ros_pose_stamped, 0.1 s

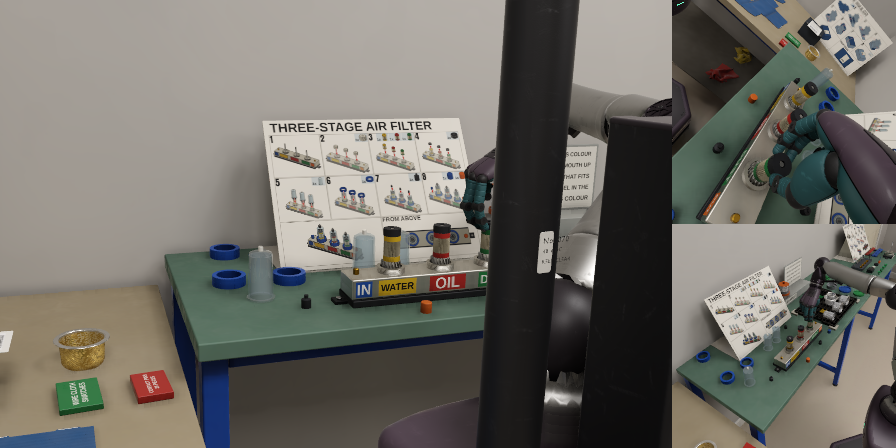R 512 -241 120, 0 0 -100, 5 100 0, 19, tips 14 30 124, 25 64 125, 5 64 125, -10 40 62, -21 40 56. Base. Camera -508 519 409, 88 -41 -23, -41 -91 2
pose: {position: {x: 0.5125, y: -0.2408, z: 0.1196}, orientation: {x: -0.025, y: -1.000, z: 0.000, w: 0.001}}
gripper: {position: 0.0188}
thumb: {thumb_x: 0.0143, thumb_y: 0.0301, thumb_z: 0.1237}
index: {index_x: 0.0246, index_y: 0.0641, index_z: 0.1246}
middle: {middle_x: 0.0055, middle_y: 0.0637, middle_z: 0.1250}
ring: {ring_x: -0.0096, ring_y: 0.0403, ring_z: 0.0616}
little: {little_x: -0.0207, little_y: 0.0399, little_z: 0.0558}
base: {forward: 0.0000, left: 0.0000, turn_left: 0.000}

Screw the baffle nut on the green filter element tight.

pose: {position: {x: 0.5116, y: -0.2407, z: 0.1198}, orientation: {x: -0.283, y: -0.959, z: 0.003, w: 0.000}}
gripper: {position: 0.0040}
thumb: {thumb_x: 0.0183, thumb_y: 0.0591, thumb_z: 0.1127}
index: {index_x: 0.0215, index_y: 0.0511, index_z: 0.1206}
middle: {middle_x: 0.0055, middle_y: 0.0487, middle_z: 0.1190}
ring: {ring_x: -0.0096, ring_y: 0.0403, ring_z: 0.0586}
little: {little_x: -0.0207, little_y: 0.0399, little_z: 0.0538}
base: {forward: 0.0001, left: -0.0002, turn_left: 0.000}
